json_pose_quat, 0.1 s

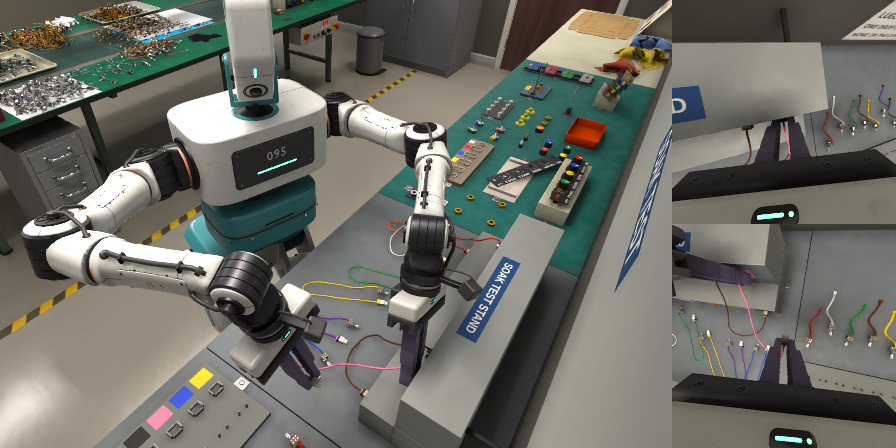R 555 -202 170, 10 28 -96, 29 -93 -24, 11. L 635 -44 124, 28 -26 -92, 26 -91 33, 14. Base. Camera 883 -408 820, -60 47 -65, 60 80 2
{"right": {"position": [0.555, -0.202, 0.170], "rotation": [0.134, -0.979, -0.138, -0.067], "gripper": 0.011}, "left": {"position": [0.635, -0.044, 0.124], "rotation": [0.152, 0.969, 0.154, 0.122], "gripper": 0.014}, "base": [0.000, 0.000, 0.000]}

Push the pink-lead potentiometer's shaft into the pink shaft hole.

{"right": {"position": [0.557, -0.201, 0.169], "rotation": [0.134, -0.979, -0.138, -0.066], "gripper": 0.000}, "left": {"position": [0.637, -0.044, 0.125], "rotation": [0.157, 0.966, 0.163, 0.124], "gripper": 0.028}, "base": [0.001, 0.000, 0.000]}
